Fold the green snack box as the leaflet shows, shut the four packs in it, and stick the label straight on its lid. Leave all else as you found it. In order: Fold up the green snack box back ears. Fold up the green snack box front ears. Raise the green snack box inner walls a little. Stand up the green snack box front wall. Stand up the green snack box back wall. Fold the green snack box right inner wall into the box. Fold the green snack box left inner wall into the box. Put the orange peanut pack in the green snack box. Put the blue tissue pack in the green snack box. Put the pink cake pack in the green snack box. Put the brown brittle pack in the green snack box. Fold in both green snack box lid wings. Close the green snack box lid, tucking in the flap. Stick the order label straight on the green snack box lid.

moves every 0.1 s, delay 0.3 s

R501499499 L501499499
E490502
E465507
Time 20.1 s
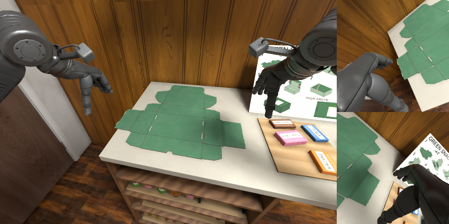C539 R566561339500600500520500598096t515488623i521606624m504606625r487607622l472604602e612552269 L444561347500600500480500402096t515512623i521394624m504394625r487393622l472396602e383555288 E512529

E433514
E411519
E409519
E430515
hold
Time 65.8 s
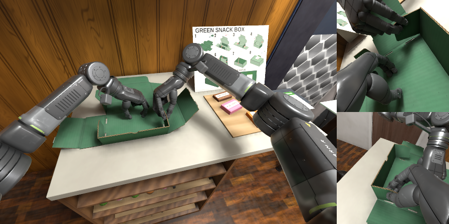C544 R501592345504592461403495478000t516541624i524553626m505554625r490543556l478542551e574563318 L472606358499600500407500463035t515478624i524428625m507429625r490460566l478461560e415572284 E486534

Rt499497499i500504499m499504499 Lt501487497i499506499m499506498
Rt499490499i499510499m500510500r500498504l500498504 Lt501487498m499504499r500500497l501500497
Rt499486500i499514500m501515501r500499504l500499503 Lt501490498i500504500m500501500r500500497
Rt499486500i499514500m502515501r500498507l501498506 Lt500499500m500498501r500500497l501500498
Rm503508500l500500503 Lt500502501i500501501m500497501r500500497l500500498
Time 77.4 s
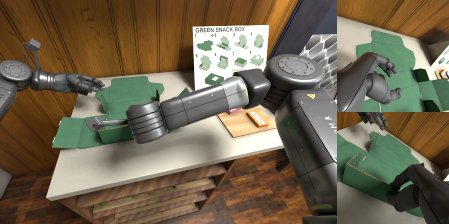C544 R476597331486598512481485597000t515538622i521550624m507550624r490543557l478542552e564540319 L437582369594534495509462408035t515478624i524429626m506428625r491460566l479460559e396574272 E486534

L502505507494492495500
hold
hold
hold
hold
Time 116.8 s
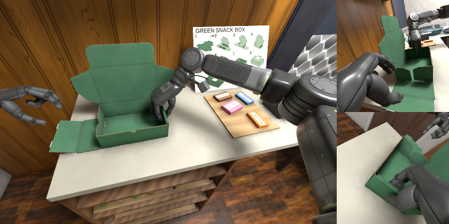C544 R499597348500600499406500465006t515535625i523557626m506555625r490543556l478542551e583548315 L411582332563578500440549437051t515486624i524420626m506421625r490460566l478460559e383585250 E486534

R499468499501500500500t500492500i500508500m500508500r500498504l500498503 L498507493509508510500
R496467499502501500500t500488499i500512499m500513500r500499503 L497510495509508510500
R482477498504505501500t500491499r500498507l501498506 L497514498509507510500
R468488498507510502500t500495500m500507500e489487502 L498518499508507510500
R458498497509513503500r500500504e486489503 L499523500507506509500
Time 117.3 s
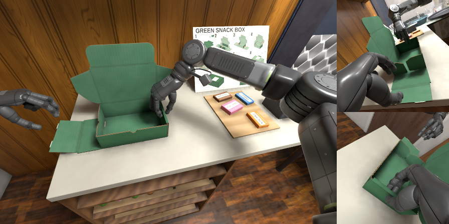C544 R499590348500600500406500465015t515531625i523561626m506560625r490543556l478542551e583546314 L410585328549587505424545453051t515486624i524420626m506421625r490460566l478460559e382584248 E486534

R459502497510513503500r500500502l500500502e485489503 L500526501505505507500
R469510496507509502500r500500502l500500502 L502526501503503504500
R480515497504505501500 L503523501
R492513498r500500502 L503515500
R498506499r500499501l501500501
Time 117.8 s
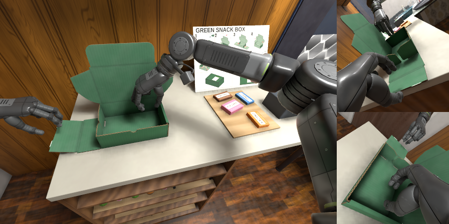C544 R485585348499599511402501480035t515522625i523571625m506571625r490541564l479540557e578540315 L408594328536592512414538467051t515486624i524420626m506421625r490460566l478460559e382586248 E486534

hold
hold
hold
hold
hold
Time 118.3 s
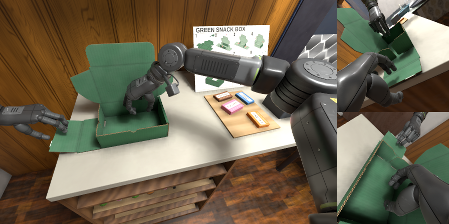C544 R480589347498599514401501484035t515522625i523571625m506571625r490540566l479539559e575540316 L409601329535593513413537469051t515486624i524420626m506421625r490460566l478460559e383588247 E486534

L502498499
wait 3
R501512499
R502526499500501501500
R503535499e503517501
R503533499e501514501
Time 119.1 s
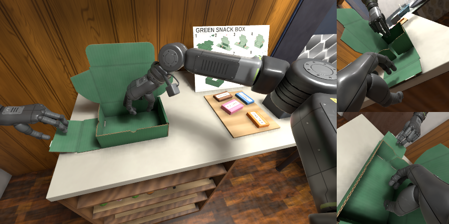C544 R480589347498599514401501484035t515522625i523571625m506571625r490540566l479539559e575540316 L409601329535593513413537469051t515486624i524420626m506421625r490460566l478460559e383588247 E486534

R502526499
R501520499
R500516499
R501514499
R502513499i501501501
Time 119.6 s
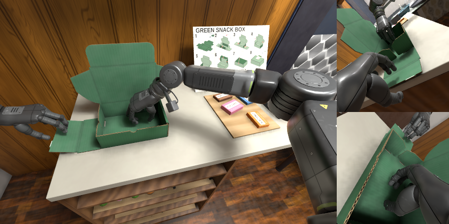C544 R480603347498599514401500485035t515522625i523571625m506571625r490540566l479539559e576547317 L409601329535593513413537469051t515486624i524420626m506421625r490460566l478460559e383588247 E486534

Ri501502501
hold
Ri501503501
Rt501502500
Ri501504501 L504501502
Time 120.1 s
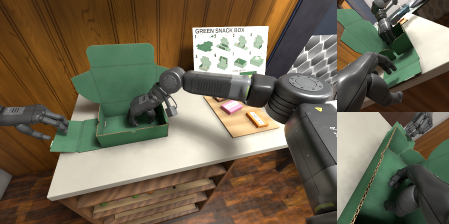C544 R479606348497599515401499485034t514521624i523569625m506571625r490540566l479539559e575549318 L409601329535593513413537469051t515486624i524420626m506421625r490460566l478460559e383588248 E486534

L510506504
Ri501505502 L515506506
Rt501503500 L518500506
Ri502506502 L516490505501500499500
L514483503
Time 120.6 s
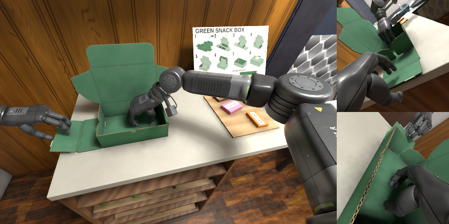C544 R479606348497599515401499485035t515521624i523569625m506571625r490540566l479539559e575549318 L411603330535593513413537469051t515486624i524420626m506421625r490460566l478460559e384589248 E486534

Rt501503499 L513475503501500498500e499493505
Ri501507501 L516468504501500498500t501499501e499490508
L521464505501500497500
R503513499t501502500i501508501 L525464506501500497500
Ri501509501 L529466507501500497500
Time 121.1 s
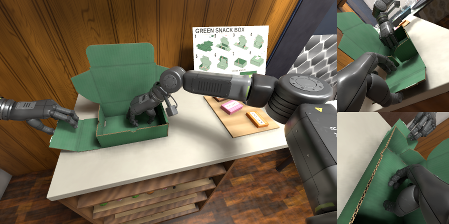C544 R479606348496599514401498485034t515522624i524569625m506571625r490540566l479539559e575549318 L418596332537592513413539469051t514487624i524420626m506421625r490460566l478460559e385589250 E486534

L532468508501500497500t501497500
L535473509501500497500
Rt501500501i501508502 L537476510501500497500
L537482509501500498500t501496500
Ri501509502 L535487509501500498500t500496499
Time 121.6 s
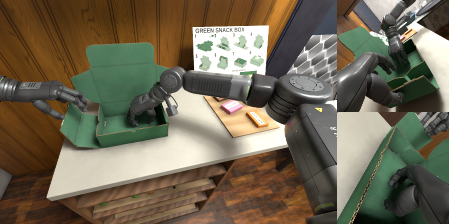C544 R479606348496599514401498485032t515524624i524570625m506571625r490540566l479539559e575549318 L431580335541590515415544470052t515488625i524420626m506421625r490460566l478460559e387585257 E486534

Rt501499501 L526492507501500498500
L514496504
Rt501498500
Rt501497500i501509502
hold
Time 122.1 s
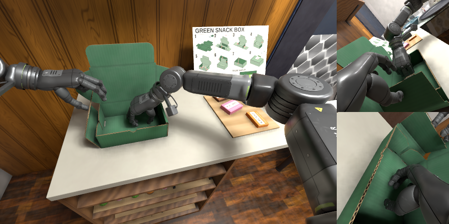C544 R479606348496599514401498485032t515525624i524571625m506571625r490540566l479539559e575549318 L446573339544588516417547471049t515485624i524420626m506421625r490460566l478460559e393584264 E486534

Rt501497500 Lt500499500
Ri501511502
Rt501497501 L500500500
Lt500500501
Ri502512502
Rt501496501
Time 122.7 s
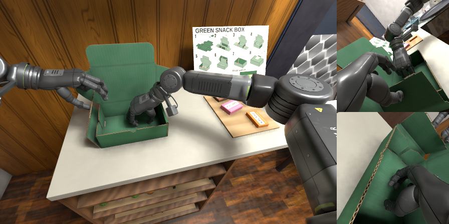C544 R479606348495599514401498485033t515523624i523569625m506571625r490540566l479539559e575549318 L446573339544588516417547471049t515485624i524420626m506421625r490460566l478460559e393584265 E486534

hold
Ri502513501 Lt500501500
Rt500495500 L497501500t500501499
L485502496499500502500
Rt500494501 L470504491498500503500
Rt500494501i501513502 L456507486498500504500t500501500e481494482
Rt500494501 L448510483e478496477
L444510481
L443508481
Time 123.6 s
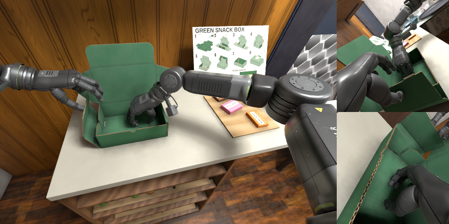C544 R479606348496599514401498485033t515524624i524570625m506571625r490540566l479539559e575549318 L443574339543589515416545470050t515485624i524420626m506421625r490460566l478460559e391583263 E486534

Ri502514502 L444507482
L447509484
L458517486
Rt500497501 L471527489
Ri502515501 L482532492
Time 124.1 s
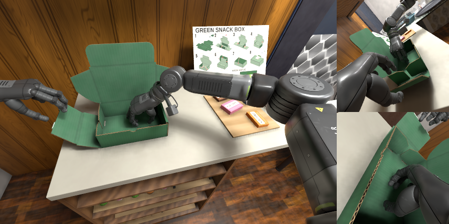C544 R480605348496599514401498485035t515521624i523570625m506571625r490540566l479539559e576549318 L415578329540590515415543470051t515486624i524420626m506421625r490460566l478460559e382582252 E486534

Rt500498501 L487529494
Rt500499500 L493519496
L497508499
Rt501500500 L500501500500500501500
Rt501502500
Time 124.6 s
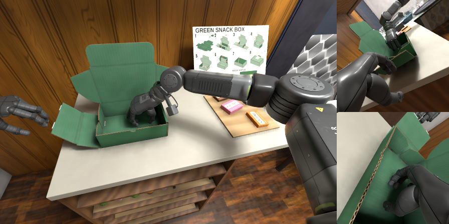C544 R480605348496599514401498485037t515520625i524571626m506571625r490540566l479539559e576549318 L402589325541590514415543470051t515486624i524420626m506421625r490460566l478460559e380584246 E486534

Rt501503500i500506501m500499500
Rt501510498i499496499m500496499r500500499l500500499 Lt502485500i497487499m498487500
Rt502517497i499491499m500493498r500500497l500500497 Lt502481501i497487500
Rt502520495i499489498m500493497 Lt502482500i497489500m498487500
Rr500500497 Li499494500m499493500
